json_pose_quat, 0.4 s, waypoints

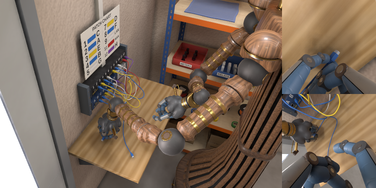R 467 243 238, 74 2 -68, -68 7 -73, 0, tips 0 17 154, 27 0 179, 0 -24 111, -27 0 179. L 737 348 44, 25 3 -97, 10 99 5, 0, tips 0 -33 116, 11 0 180, -1 8 148, -12 0 181. Base. Camera 266 1226 1254, 22 -72 -66, -94 -34 5
{"right": {"position": [0.467, 0.243, 0.238], "rotation": [0.300, -0.629, 0.666, -0.268], "gripper": 0.000, "thumb": [0.000, 0.017, 0.154], "index": [0.027, 0.000, 0.179], "middle": [0.000, -0.024, 0.111], "ring": [-0.027, 0.000, 0.179]}, "left": {"position": [0.737, 0.348, 0.044], "rotation": [0.125, 0.052, 0.991, 0.020], "gripper": 0.000, "thumb": [0.000, -0.033, 0.116], "index": [0.011, 0.000, 0.180], "middle": [-0.001, 0.008, 0.148], "ring": [-0.012, 0.000, 0.181]}, "base": [0.000, 0.000, 0.000]}

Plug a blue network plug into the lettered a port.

{"right": {"thumb": [0.000, 0.022, 0.147], "middle": [0.000, -0.026, 0.113], "ring": [-0.028, 0.000, 0.179]}, "left": {"position": [0.710, 0.359, 0.077], "rotation": [0.209, 0.094, 0.972, -0.054], "thumb": [0.000, -0.034, 0.119], "index": [-0.002, 0.000, 0.173], "middle": [0.000, 0.017, 0.140], "ring": [0.000, 0.000, 0.174]}}
